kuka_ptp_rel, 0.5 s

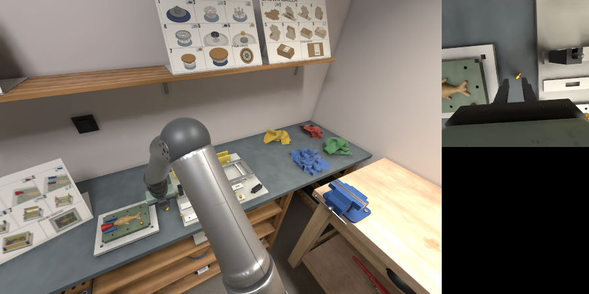R joints -12 38 7 107 -16 26 31, 554 152 911, 17 0 -99, 0 -100 0, 27. Torso joints 578. Base. Camera 12 114 1604, 73 -33 -60, -41 -91 0

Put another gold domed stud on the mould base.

PTP_REL {A1 -12.36, A2 0.89, A3 -12.61, A4 -1.77, A5 4.68, A6 3.30, A7 32.50}
